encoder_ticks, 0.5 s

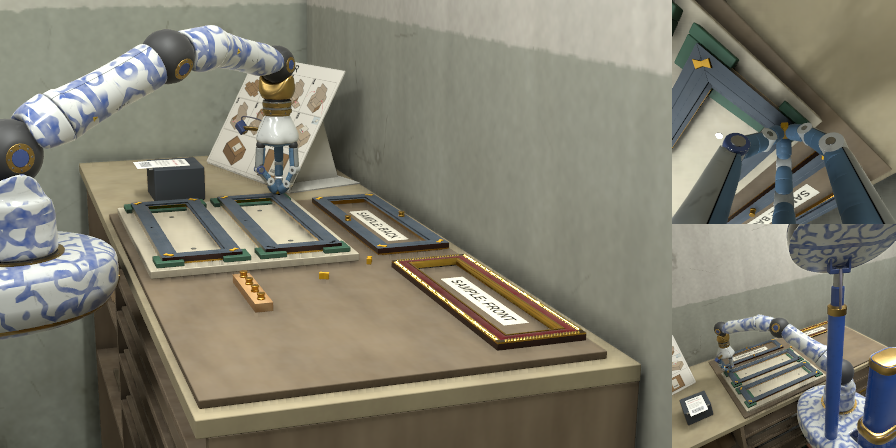R joints -20 61 29 47 -26 77 30, 596 325 60, 0 0 -100, 98 21 0, 3, tips 0 -8 147, 10 5 147, -8 5 147. Torso joints 518. Base. Camera 26 -1866 554, 29 92 -25, 95 -30 0
1821,2743,2382,2583,1753,2923,2384,3,0,-8,147,10,5,147,-8,5,147,518,0,0,2048

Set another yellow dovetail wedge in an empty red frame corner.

1823,2744,2381,2588,1753,2918,2383,0,0,-2,144,2,-1,142,-5,2,145,518,0,0,2048
